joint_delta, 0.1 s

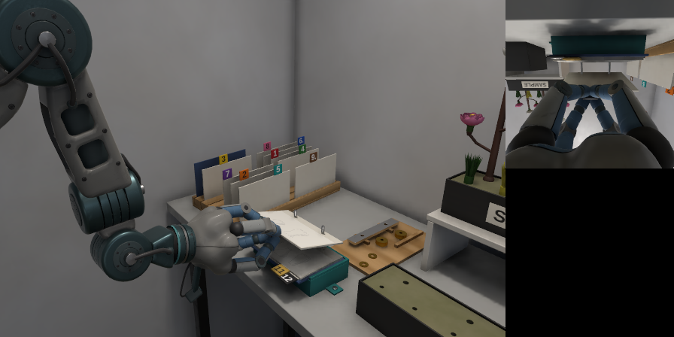R joints 1 -1 47 131 13 -74 -32, 740 -37 108, 97 -6 -24, 21 69 69, 3, tips 0 -11 157, 11 0 156, 0 11 157, -11 0 157. Torso joints 589. Base. Camera 359 -505 471, 56 75 -37, 80 -60 -2

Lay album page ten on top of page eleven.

R498503502499500499500497t499520487i471499478m497468476r533499475
